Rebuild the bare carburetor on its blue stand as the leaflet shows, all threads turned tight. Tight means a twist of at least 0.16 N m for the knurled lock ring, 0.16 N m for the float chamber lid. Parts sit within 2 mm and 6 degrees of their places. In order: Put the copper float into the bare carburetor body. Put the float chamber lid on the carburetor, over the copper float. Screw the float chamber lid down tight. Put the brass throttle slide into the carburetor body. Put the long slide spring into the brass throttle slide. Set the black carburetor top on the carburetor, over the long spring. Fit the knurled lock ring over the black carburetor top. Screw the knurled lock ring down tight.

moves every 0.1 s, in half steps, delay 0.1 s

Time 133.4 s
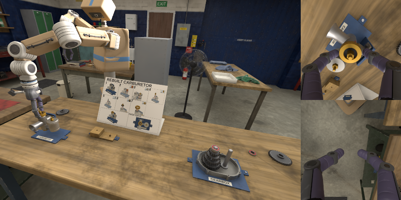C526 R319564576500600500472500404026t500478646i500521647e320477628 L363602404500600500452500588046t500531646i500469647e409509424

L502498502500390500500t500501500
L504498503500388500500t500501500
L503496505500388500500
L501496504500390500500
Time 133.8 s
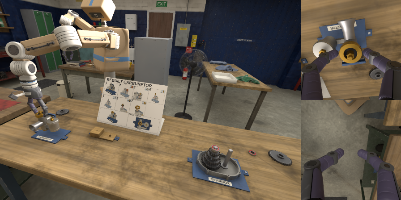C526 R319564576500600500472500404026t500478646i500521647e320477627 L363603404500600500404500527049t500533646i500467647e409512423

L504496503500388500500e496506501
L502496502500388500500e492498501
L502496502500388500500
L501496504500386500500e493500503
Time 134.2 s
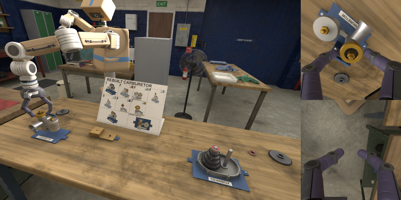C526 R319564576500600500472500404026t500478646i500521647e320477628 L363603404500600501414500448049t500533646i500467647e410514423

L503498505500386500500
L501496504500388500500e493500503
L504498503500386500500e493498503
Re498504498 L502496502500386500500
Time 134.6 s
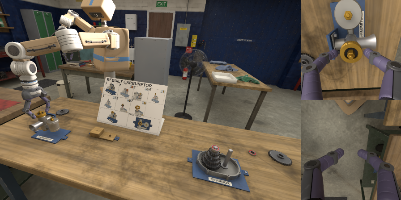C526 R319564576500600500472500404026t500478646i500521647e320477627 L363603404500600501481500402049t500533646i500467647e410514423

L502498502500386500500e493502503
L503498505500388498500
L501492504500390500500e493500505
L504496503500390500500e493498503
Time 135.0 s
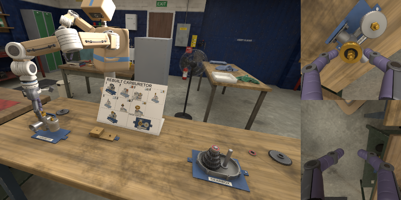C526 R319564576500600500472500404026t500478646i500521647e320477628 L363603404500600500561500420049t500533646i500467647e410514423

L504498503500388500500e493498505
L502498502500396500500e491502505
L502496502500434500500
L501496504500476500500
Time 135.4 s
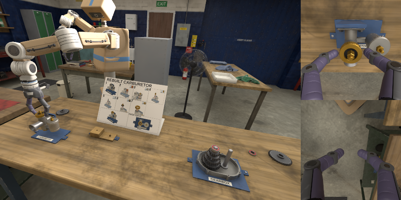C526 R319564576500600500472500404026t500478646i500521647e320477627 L363603404500600500599500489049t500533646i500467647e410514423

hold
hold
Lt500496500i500505500
hold
